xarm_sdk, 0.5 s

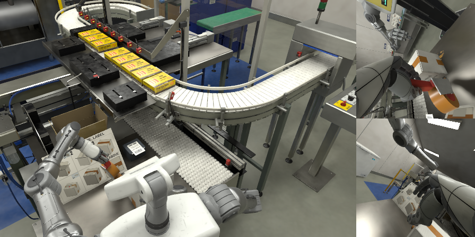R 444 -38 279, 46 41 -79, 58 53 62, 59, tips 13 14 134, 25 88 135, 7 89 135, -11 89 132. L 738 42 288, 26 -49 -83, 88 48 -1, 16, tips 16 -33 134, 26 -65 136, 8 -66 135, -11 -56 130. Base. Camera -334 137 1362, 70 -36 -62, -44 -90 1
right.set_servo_cartesian([444.1, -38.1, 278.6, 142.0, 0.1, 132.0])
right.set_gripper_position(481)
right.move_thumb(12.6, 13.6, 133.5)
right.move_index(24.6, 88.1, 135.1)
right.move_middle(6.8, 88.9, 135.0)
right.move_ring(-11.3, 88.9, 131.6)
left.set_servo_cartesian([737.6, 42.2, 288.0, -179.6, 33.8, 118.8])
left.set_gripper_position(135)
left.move_thumb(15.7, -33.3, 133.9)
left.move_index(26.2, -65.3, 135.7)
left.move_middle(7.6, -66.5, 135.2)
left.move_ring(-11.4, -56.0, 129.5)
base.move(0.0, 0.0, 0.0)

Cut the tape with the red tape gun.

right.set_servo_cartesian([443.9, -37.8, 278.9, 142.0, 0.1, 132.1])
right.set_gripper_position(480)
right.move_thumb(12.7, 13.4, 133.6)
right.move_index(24.6, 87.4, 135.1)
right.move_middle(6.7, 89.0, 135.0)
left.set_servo_cartesian([715.8, 84.5, 229.9, -179.9, 36.3, 118.9])
left.set_gripper_position(12)
left.move_thumb(12.7, -65.3, 120.9)
left.move_index(22.4, -44.8, 126.8)
left.move_middle(5.8, -54.7, 130.4)
left.move_ring(-11.4, -55.9, 129.5)
base.move(0.0, 0.1, 0.0)
